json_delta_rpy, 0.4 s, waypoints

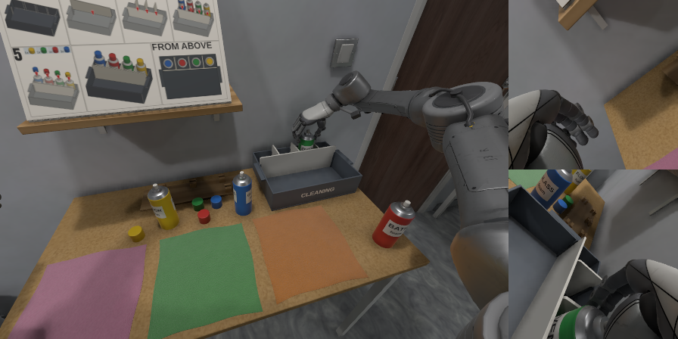R 771 -405 145, 26 -4 -97, 16 99 0, 49, tips 13 17 134, 26 82 136, 7 82 136, -11 74 131. L 489 397 249, -3 14 -99, -99 -15 1, 69, tips 12 -8 134, 25 -93 135, 6 -93 135, -11 -94 131. Base. Head -15 38. Camera 139 -23 546, 76 -20 -62, -26 -97 0

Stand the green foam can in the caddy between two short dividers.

{"right": {"position": {"x": -0.2, "y": 0.4, "z": -2.5}, "grip": 0.33, "thumb": {"thumb_x": 5.0, "thumb_y": 39.0, "thumb_z": -11.0}, "index": {"index_x": -3.0, "index_y": -25.9, "index_z": -7.0}, "middle": {"middle_x": -0.5, "middle_y": -14.0, "middle_z": -3.6}, "ring": {"ring_x": 0.0, "ring_y": 0.4, "ring_z": 0.0}}, "left": {"position": {"x": -0.2, "y": 0.2, "z": 0.0}, "rotation": {"roll": -0.1, "pitch": 0.0, "yaw": 0.0}, "grip": 0.67, "thumb": {"thumb_x": 0.2, "thumb_y": 0.5, "thumb_z": 0.0}, "index": {"index_x": 0.0, "index_y": 0.2, "index_z": 0.0}, "middle": {"middle_x": 0.0, "middle_y": 0.4, "middle_z": 0.0}, "ring": {"ring_x": 0.0, "ring_y": 0.1, "ring_z": 0.0}}, "base": {"forward": 0.0, "left": -0.2, "turn_left": 0.0}}
